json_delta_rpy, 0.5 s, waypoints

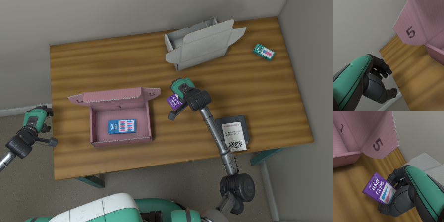R 581 -226 912, 6 -10 -99, 84 54 -1, 51, tips 16 11 125, 21 77 125, 4 77 125, -13 77 121, -27 90 109. L 499 288 922, 18 -2 -98, -98 8 -18, 35, tips 15 -22 125, 21 -72 125, 4 -72 126, -13 -72 122, -27 -74 109. Base. Camera 127 -153 2111, 31 -1 -95, -5 -100 0

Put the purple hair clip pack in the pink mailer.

{"right": {"position": {"x": -86.6, "y": 79.9, "z": 0.4}, "rotation": {"roll": 0.1, "pitch": 0.1, "yaw": -29.2}, "grip": 0.38, "thumb": {"thumb_x": 0.0, "thumb_y": 11.5, "thumb_z": -0.9}, "index": {"index_x": -0.1, "index_y": -7.3, "index_z": -0.8}, "middle": {"middle_x": 0.0, "middle_y": -3.2, "middle_z": -0.6}, "ring": {"ring_x": 0.0, "ring_y": -1.5, "ring_z": -0.2}, "little": {"little_x": 0.2, "little_y": 0.1, "little_z": 0.1}}, "left": {"position": {"x": 0.0, "y": 0.1, "z": -0.2}, "thumb": {"thumb_x": 0.1, "thumb_y": 0.1, "thumb_z": 0.0}, "middle": {"middle_x": 0.0, "middle_y": -0.8, "middle_z": 0.0}, "ring": {"ring_x": 0.0, "ring_y": 0.4, "ring_z": -0.3}, "little": {"little_x": 0.1, "little_y": -0.2, "little_z": 0.0}}, "base": {"forward": -0.1, "left": 0.1, "turn_left": 0.0}}
